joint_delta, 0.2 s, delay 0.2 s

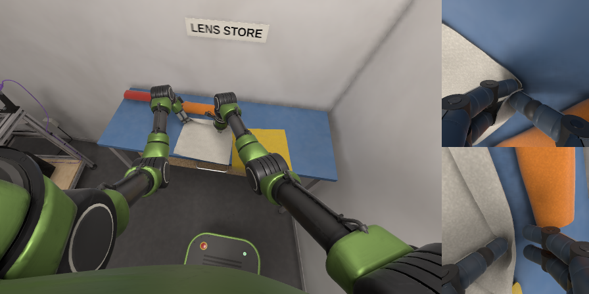R joints -29 43 47 9 -89 39, 700 99 865, 57 -1 -82, 80 -22 56, 15, tips 0 -16 145, 12 16 147, -12 15 147. L joints 13 30 68 7 -65 -157, 693 295 862, 0 -38 -93, 87 46 -19, 0, tips 0 2 142, 12 -7 146, -12 -7 146. Torso joints 640. Base. Camera 102 13 1630, 51 9 -86, 17 -99 0

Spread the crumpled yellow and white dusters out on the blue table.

R504516472500512494501t500500500i500500500m500501501 Lt500490495i500511494m500512494 B500500500
